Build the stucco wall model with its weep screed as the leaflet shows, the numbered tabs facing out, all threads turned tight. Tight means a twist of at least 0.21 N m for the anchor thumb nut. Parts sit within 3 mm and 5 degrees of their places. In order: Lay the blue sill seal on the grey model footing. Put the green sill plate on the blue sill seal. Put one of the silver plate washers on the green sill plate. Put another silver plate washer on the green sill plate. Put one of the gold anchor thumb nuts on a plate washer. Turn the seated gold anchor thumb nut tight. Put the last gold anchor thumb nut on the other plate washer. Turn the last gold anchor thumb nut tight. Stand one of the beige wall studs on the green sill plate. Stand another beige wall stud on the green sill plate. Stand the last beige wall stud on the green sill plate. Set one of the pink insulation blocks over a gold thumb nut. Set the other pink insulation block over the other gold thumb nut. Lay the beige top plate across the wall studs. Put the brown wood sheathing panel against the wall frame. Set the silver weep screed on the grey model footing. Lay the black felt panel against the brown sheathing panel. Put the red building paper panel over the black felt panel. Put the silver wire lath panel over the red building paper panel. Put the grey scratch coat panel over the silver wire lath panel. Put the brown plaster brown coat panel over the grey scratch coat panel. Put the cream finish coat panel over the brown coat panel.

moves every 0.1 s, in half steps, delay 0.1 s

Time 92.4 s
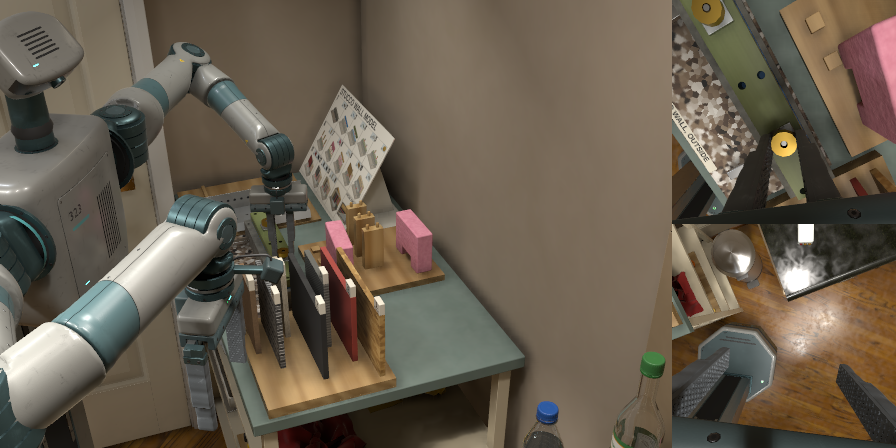C530 R455697468500600500481500402128e407643399 L461764663500600500599500487028e406666720

L498500499500640500500
L498500499500640500500
L498500499500640500500
L498500499500642500500
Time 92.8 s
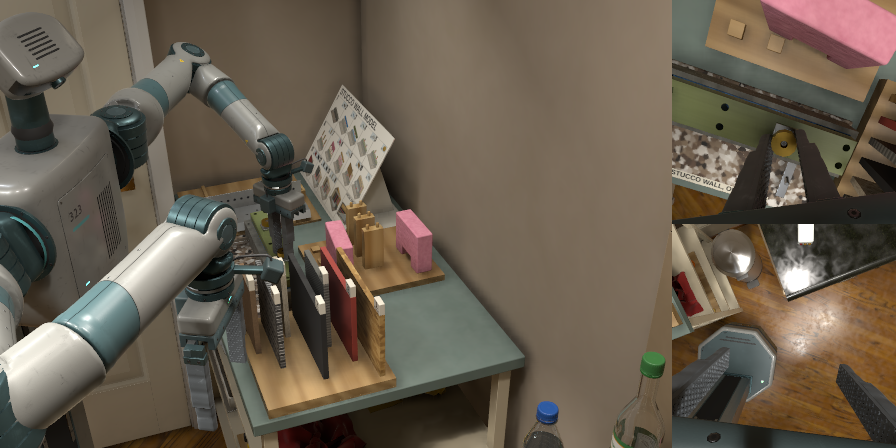C530 R455697468500600500481500402128e407643399 L461764663500600500565500424028e406666720

L498500499500642500500
L498500499500642500500
L498500499500640500500e505504497
L497500497500634500500
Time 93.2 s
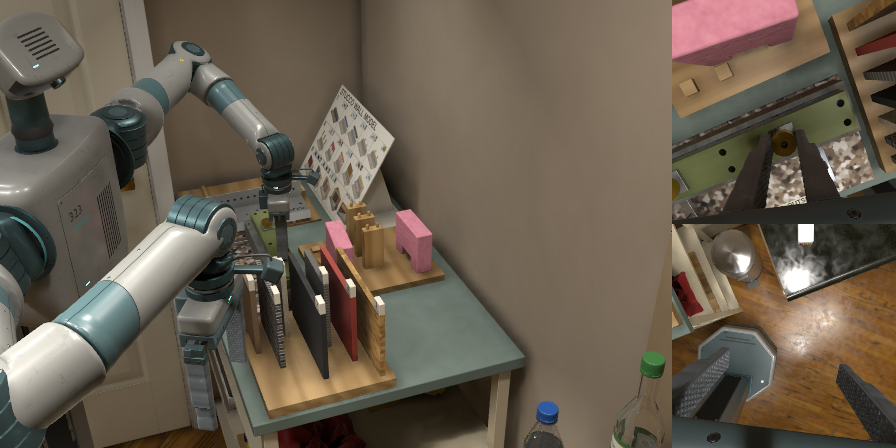C530 R455697468500600500481500402128e407643399 L461764663500600500496500400028e406665720

L497500497500600500500
L497500497500552500510
L497500497500480500509
L498500499500418500500
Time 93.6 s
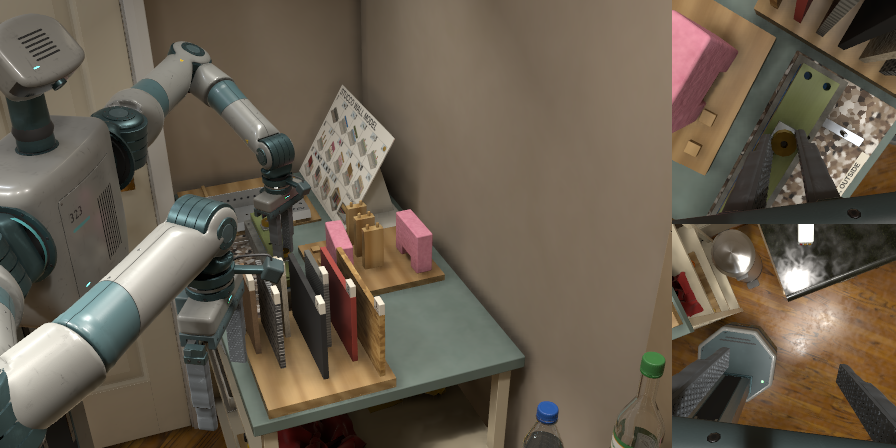C530 R455697468500600500481500402128e407644399 L461764663500600500442500419030e406666720

L498498499500374500500
L497498500500354500500
Re503500500 L497498500500348500500e503506500
L498498499500346500500
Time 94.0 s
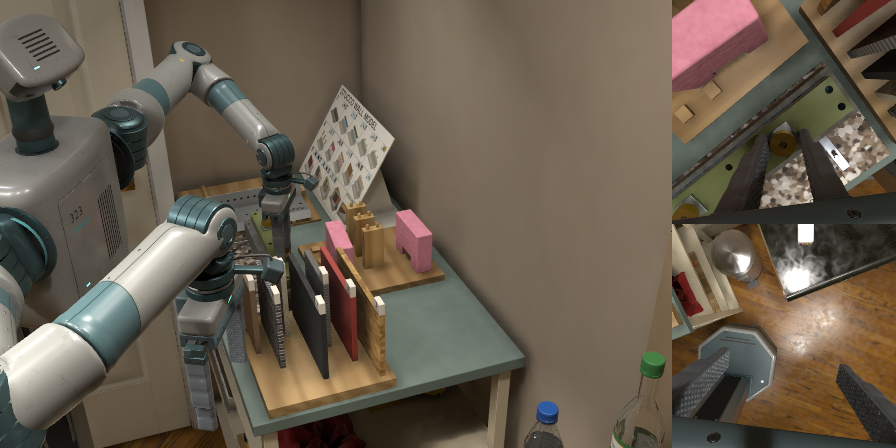C530 R455697468500600500481500402128e407643399 L461765662500600500488500401037e406665720

L500498500500344500500
L498498499500344500500
L497498500500344500500
L498498499500344500500
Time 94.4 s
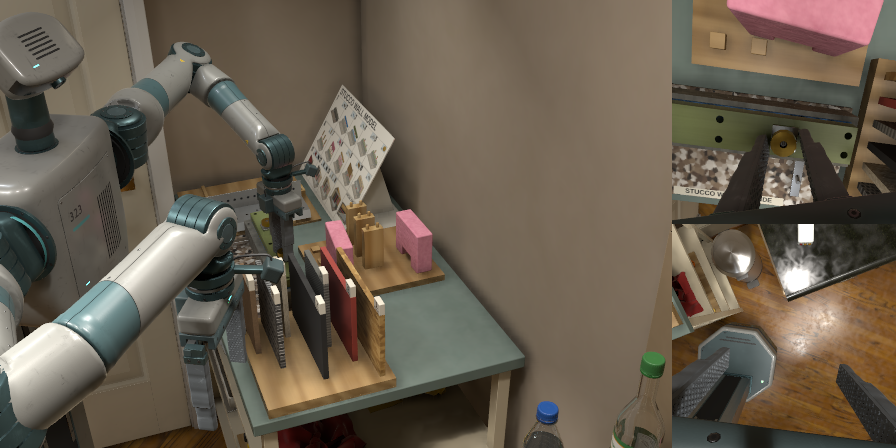C530 R455697468500600500481500402128e407643399 L461765663500600500564500424037e406666720

L498498499500344500500e501504498
L497498500500344500500
L497498500500344500500
L497498500500344500500
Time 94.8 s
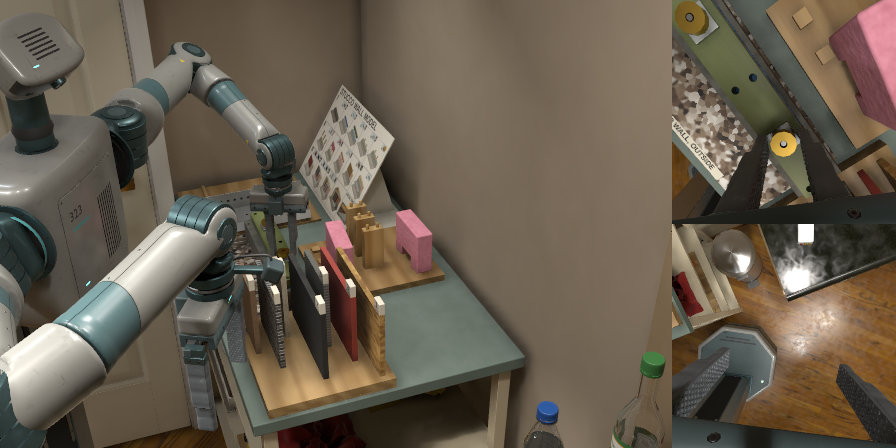C530 R455697468500600500481500402128e407644399 L461765663500600500600500495037e406666720

L498498499500346500500
Re503500500 L498498499500346500500e503506500
L498498499500346500500
L498498499501344498500
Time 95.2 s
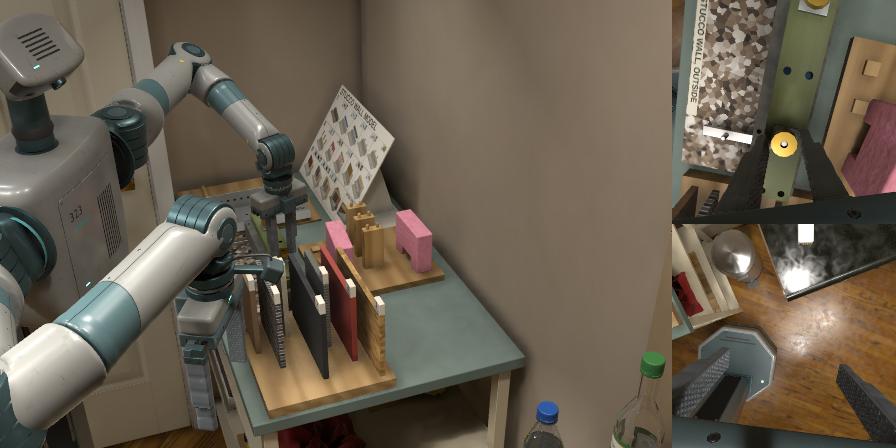C530 R455697468500600500481500402128e407644399 L461765663500600500572500570037e406666720

L497498500501344498500
L496500499500344500500
L498498499500344500500
L498498499500344500500e503506497
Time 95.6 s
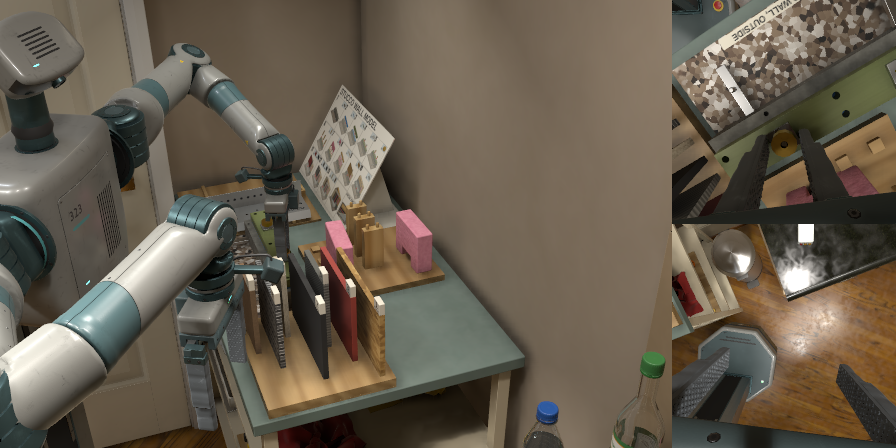C530 R455697468500600500481500402128e407644399 L461764663500600500498500600037e406667720

L498498499500344500500
L498498499500344500500
L497498500500344500500
L497498500500344500500
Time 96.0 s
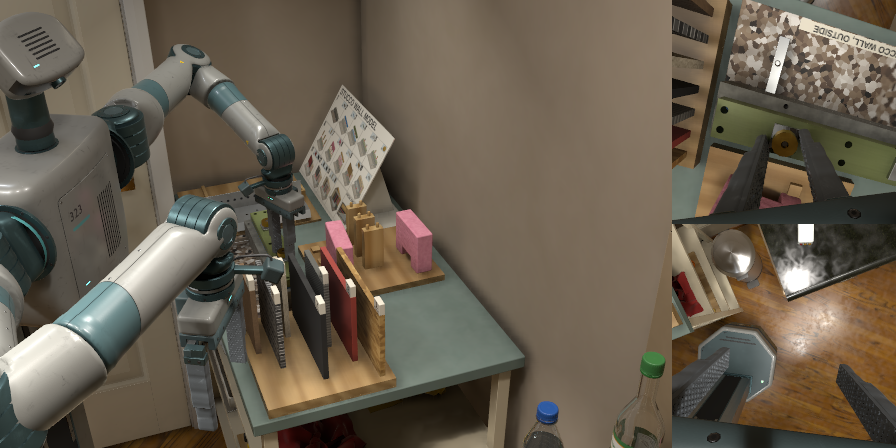C530 R455697468500600500481500402128e407644399 L461764663500600500425500566037e406667720

L497498500500344500500
L498498499500352500500
L498498499500390500500e501504498
L498498499500442500463
